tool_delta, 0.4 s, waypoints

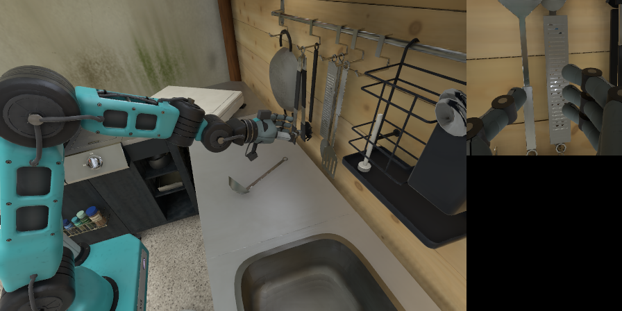R 110 345 508, 87 32 38, -40 0 92, 30, tips 0 -23 122, 19 22 124, 0 22 123, -19 22 123. Camera 613, -9 63 77, 99 15 0

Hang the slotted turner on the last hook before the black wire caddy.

R451476532508467502501t500499500i500500500m500500500r500500500
